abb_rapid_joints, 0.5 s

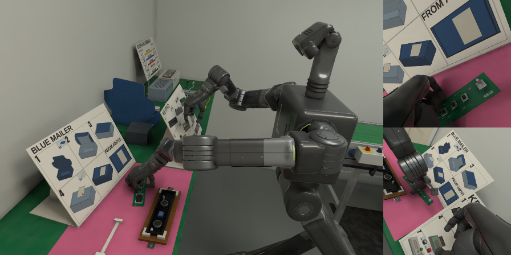R joints 50 52 -29 131 64 -94 31, 402 -202 222, 0 0 -100, 91 42 0, 18, tips 15 23 124, 15 71 125, 6 43 74, -10 40 66, -21 39 60. L joints 87 8 -118 74 -129 60 -81, 573 18 -4, 0 0 -100, -98 -18 0, 24, tips 16 -19 107, 17 -73 107, 6 -44 70, -10 -40 62, -21 -39 56. Torso joints 312. Base. Camera 329 894 726, 6 -90 -44, -99 -11 8
T_ROB_R: MoveAbsJ [49.9,51.6,-29.0,130.6,63.8,-94.3,31.4], vmax, fine, tool0;
T_ROB_R: g_MoveTo 18.5;
T_ROB_R: Set_thumb [15.5,23.5,124.1];
T_ROB_R: Set_index [15.3,70.6,125.1];
T_ROB_R: Set_middle [6.1,43.3,73.7];
T_ROB_R: Set_ring [-9.6,40.1,65.9];
T_ROB_R: Set_little [-21.3,39.2,59.7];
T_ROB_L: MoveAbsJ [87.1,7.8,-118.4,74.2,-129.2,59.6,-80.7], vmax, fine, tool0;
T_ROB_L: g_MoveTo 24.1;
T_ROB_L: Set_thumb [16.3,-19.2,106.8];
T_ROB_L: Set_index [16.7,-73.0,107.3];
T_ROB_L: Set_middle [6.1,-43.6,69.5];
T_ROB_L: Set_ring [-9.7,-40.3,61.6];
T_ROB_L: Set_little [-21.1,-39.4,55.6];
Set_torso [312.2];
Set_base [0.0,0.0,0.0];

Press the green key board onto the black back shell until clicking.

T_ROB_R: MoveAbsJ [49.9,51.6,-29.0,130.7,63.8,-94.3,31.5], vmax, fine, tool0;
T_ROB_R: g_MoveTo 18.7;
T_ROB_R: Set_thumb [15.4,23.6,124.1];
T_ROB_R: Set_index [15.2,69.9,125.1];
T_ROB_R: Set_middle [6.0,43.4,74.0];
T_ROB_R: Set_ring [-9.6,40.0,65.7];
T_ROB_R: Set_little [-20.7,39.1,58.9];
T_ROB_L: MoveAbsJ [88.2,8.2,-118.1,75.8,-128.6,60.6,-80.6], vmax, fine, tool0;
T_ROB_L: g_MoveTo 8.8;
T_ROB_L: Set_thumb [17.2,-34.0,102.5];
T_ROB_L: Set_index [18.9,-59.0,102.3];
T_ROB_L: Set_middle [6.1,-43.6,65.2];
T_ROB_L: Set_ring [-9.6,-41.3,57.4];
T_ROB_L: Set_little [-20.9,-40.5,52.0];
Set_base [-0.1,0.0,0.0];
